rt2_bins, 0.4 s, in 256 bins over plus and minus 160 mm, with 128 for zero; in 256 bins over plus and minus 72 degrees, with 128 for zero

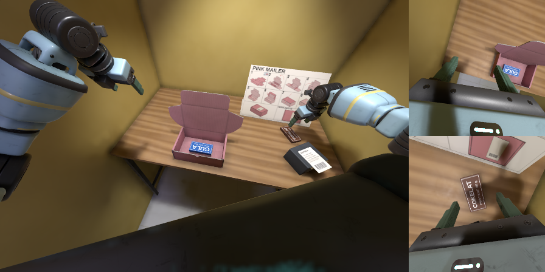R 527 -629 101, 17 -12 -98, -3 -99 11, 82. L 613 132 358, 48 -10 -87, -35 -93 -9, 80. Base. Camera 145 -19 606, 62 -16 -76, -24 -97 0

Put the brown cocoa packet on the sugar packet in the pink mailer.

0 127 129 79 138 131 129 65 128 128 128 128 128 128 69 128 128 128
